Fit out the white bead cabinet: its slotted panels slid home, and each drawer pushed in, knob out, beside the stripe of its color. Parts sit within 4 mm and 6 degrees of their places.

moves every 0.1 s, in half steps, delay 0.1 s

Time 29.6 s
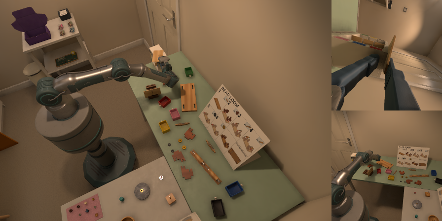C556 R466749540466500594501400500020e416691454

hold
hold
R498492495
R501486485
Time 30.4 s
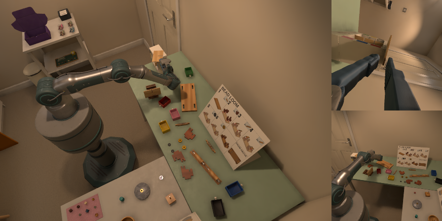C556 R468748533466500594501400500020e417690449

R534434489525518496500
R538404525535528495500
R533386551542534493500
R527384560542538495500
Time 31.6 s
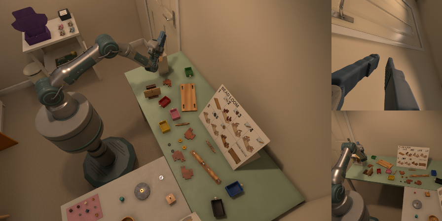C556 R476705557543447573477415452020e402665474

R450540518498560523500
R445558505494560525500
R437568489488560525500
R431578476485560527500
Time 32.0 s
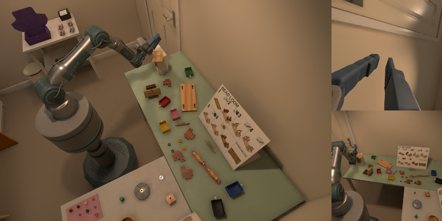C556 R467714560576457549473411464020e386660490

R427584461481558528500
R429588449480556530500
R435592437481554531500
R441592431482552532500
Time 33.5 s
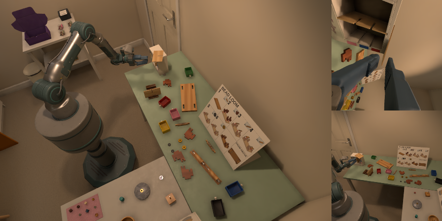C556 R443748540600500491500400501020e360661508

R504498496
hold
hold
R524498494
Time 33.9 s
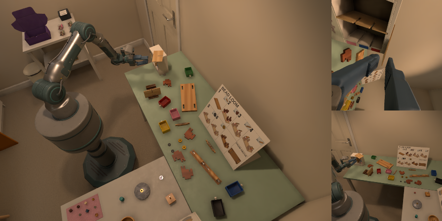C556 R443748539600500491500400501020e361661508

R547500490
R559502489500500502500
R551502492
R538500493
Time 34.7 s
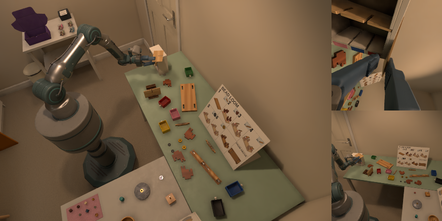C556 R457750537600501491501400501020e369664505

R498498498500498500480
hold
hold
hold
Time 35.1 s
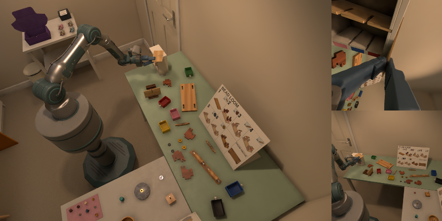C556 R457750537600501492501400501003e369664505

R496496498
R480484500
R466472501
R470474500
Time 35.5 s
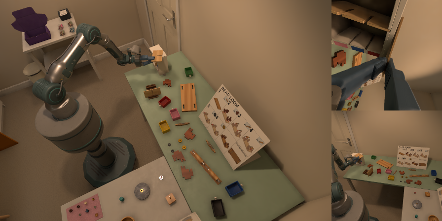C556 R455748538600501492501400501003e369663505

hold
hold
R500498498
hold
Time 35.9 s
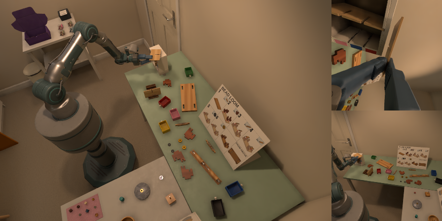C556 R452746538600501492501400501003e366660505

R490490499496492496500
R476480502491476493500
R458474505487462491500
R442476507486452490500
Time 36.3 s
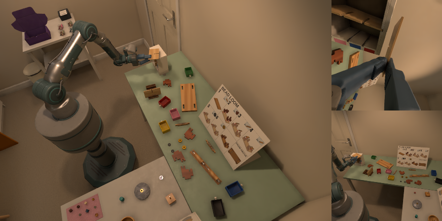C556 R449744538600498502498400505003e366658504

R435494508490450495500
R438520507496454499500
R456548504503464505500
R479576500508474507500
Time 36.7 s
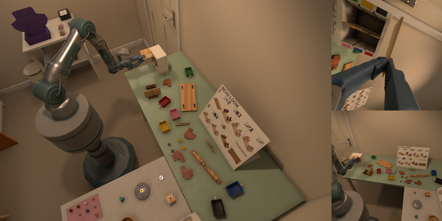C556 R438744540595496531493401509003e366653502

R500588496512484509500
R508584492512492507500
R508558493509496504500
R505528494
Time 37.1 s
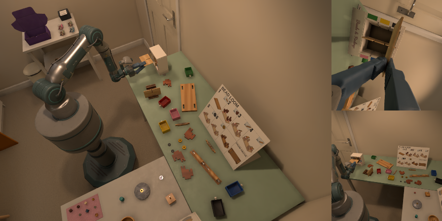C556 R437761540590498543498400501003e372666504

hold
R498496499
hold
hold
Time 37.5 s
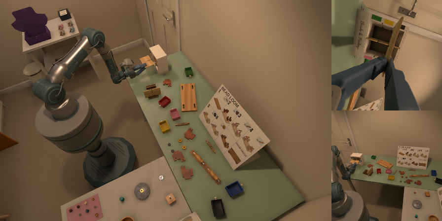C556 R437764539590498543498400500003e373670504

hold
hold
R498496499
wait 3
R508498502
R517498506
R522498509501500503500
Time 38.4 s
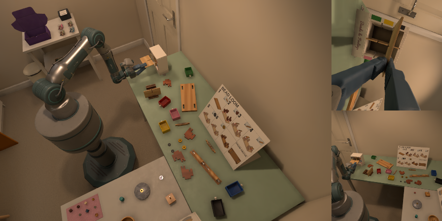C556 R438763540590498543498400500003e373670504

R522498506
R514496502
R504498500
hold
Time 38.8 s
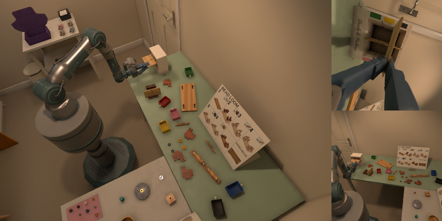C556 R442764541590499543499400499003e375670502

hold
hold
R503496499
R508496502499500497500
R513496504
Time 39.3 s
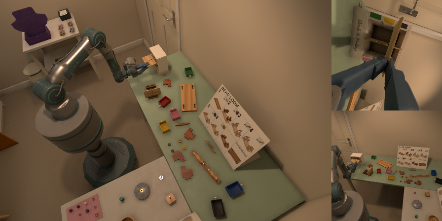C556 R442764541590499543499400499003e375670502

R513498506
R509498504
hold
R499498497
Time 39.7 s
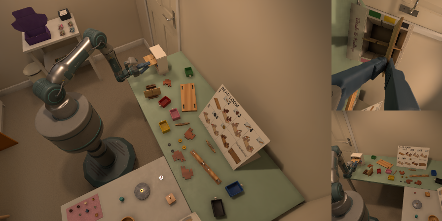C556 R444764543590498543498400500003e376670502

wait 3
R508498502499500502500
R519496507
R530496512
R535498515
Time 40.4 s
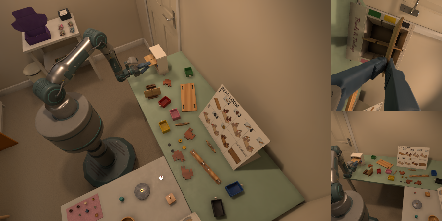C556 R445764543590499543499400500003e377670501

R539498516
R541498517
R541498517
R537498516
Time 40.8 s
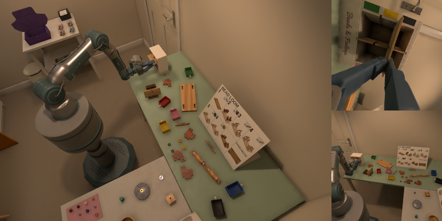C556 R453764547590499543499400500003e380672500

R530496512
R522496509
hold
R503498499
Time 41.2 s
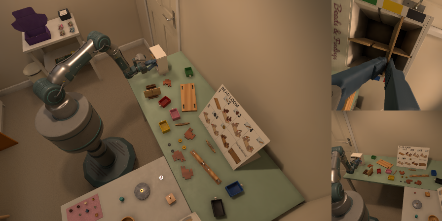C556 R460764550590499543499400500003e382673498

hold
hold
R503498499500500500512
hold
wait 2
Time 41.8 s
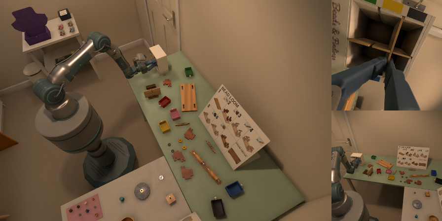C556 R460764550590499543499400500005e382674498

R499498497
hold
R499494497
R499488497
R492486494
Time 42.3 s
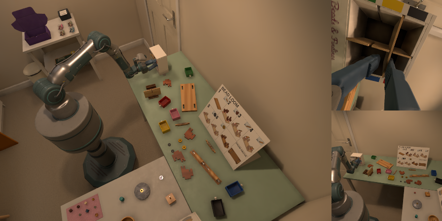C556 R461763550590499543499400500018e382673498

R477490489
R454496480
R431496469
R434496471
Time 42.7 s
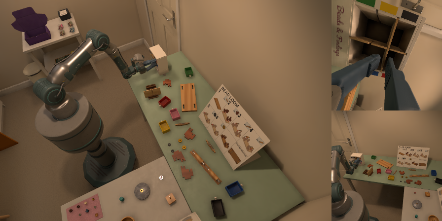C556 R455762547590499543499400500018e381671499

R462496482
hold
hold
hold
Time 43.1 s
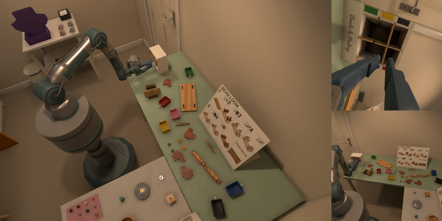C556 R448762544590499543499400500018e378669500

R501490485481500498503
R502482468462500495500
R505474453449500491500
R504474446444498491500
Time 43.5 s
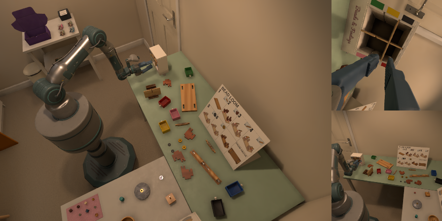C556 R449760541590504543497401517021e379665499

R500478440440498491500
R495484435440498490500
R492494426441498491500
R491500422440496492500
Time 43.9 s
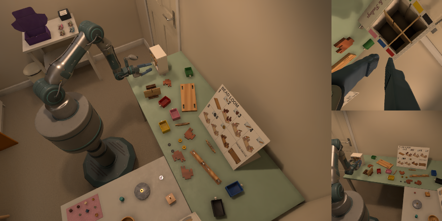C556 R449757528590515540490417555021e380653492

R489506414441496493500
R483512410439496494500
R478520402439496495500
R475522400440496496500
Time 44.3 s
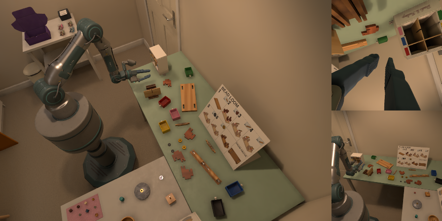C556 R446758513590526535485443581021e383646485

R470524396441494498500
R468522397442494498500
R467518409447494501500
R473514428457496502500
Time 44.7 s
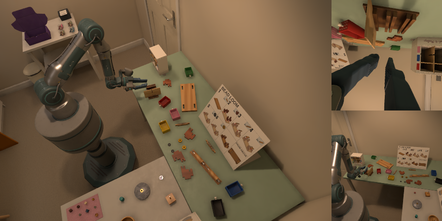C556 R440764491589538525479485597021e387644479

R483506458476498501500
hold
R498498498498500500500
hold
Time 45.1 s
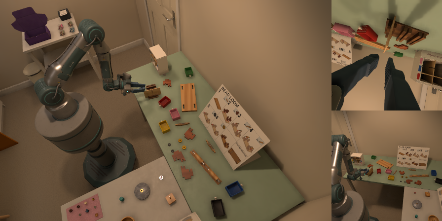C556 R437765483588542521477500597021e389643477

hold
hold
R506524499
R515550497500502498500
R518562494499502498500
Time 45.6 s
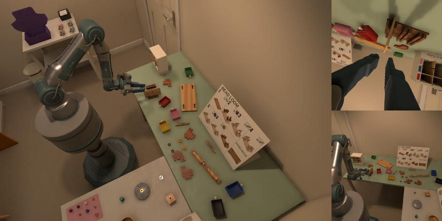C556 R438766483588543521477500597021e389644477

R514552495
R508538494
R504528493
R501514494
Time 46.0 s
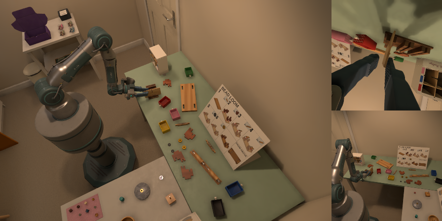C556 R441778482589542520478501598021e395657479

hold
R498498500
R498498500500500500479
R498498500
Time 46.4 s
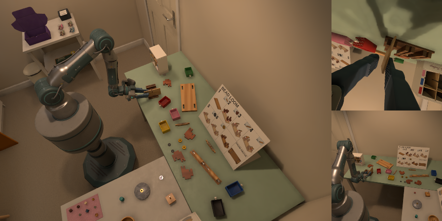C556 R442780482589542520478501598021e396659478

hold
hold
R496492499
R498468500
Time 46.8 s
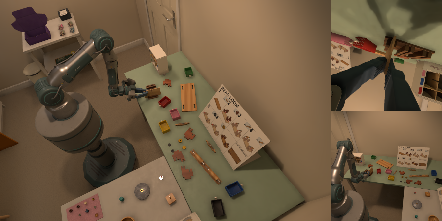C556 R442780482589542520478501598003e396659478

R498440500
R498414500
R496410499
R496436499
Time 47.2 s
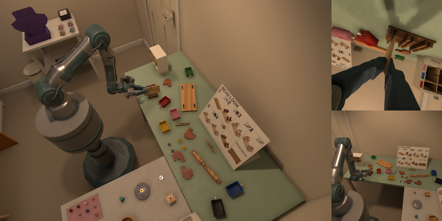C556 R442770482589542520478501597003e393649476

hold
hold
hold
R498496500
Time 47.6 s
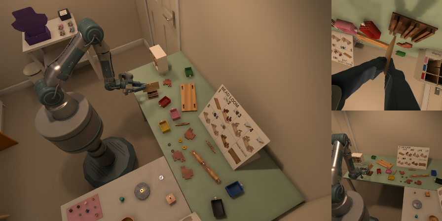C556 R442763482589542520478501598003e389640473

R509490515511498499500
R528480544527492499500
R548470573543488499500
R557460585552482499500
